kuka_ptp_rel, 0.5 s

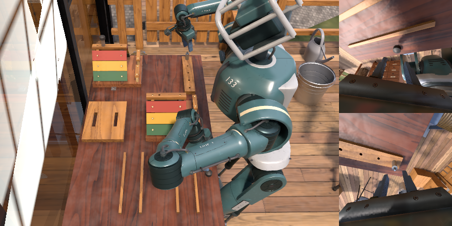R joints 80 110 -91 116 -98 92 -24, 214 -542 98, -21 -13 -97, 51 -86 0, 38. L joints 94 30 -115 137 -77 79 72, 168 143 70, -41 24 -88, -50 -87 0, 46. Torso joints 388. Base. Camera 337 874 1098, -2 -69 -72, -100 1 2

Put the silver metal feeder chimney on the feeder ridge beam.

R: PTP_REL {A1 -0.20, A2 -0.15, A3 -0.48, A4 -0.07, A5 -0.24, A6 -0.62, A7 0.16}
L: PTP_REL {A1 -0.33, A2 0.35, A3 -0.50, A4 -0.10, A5 -0.45, A6 -0.25, A7 -0.64}
SET_torso({t1 1.4})
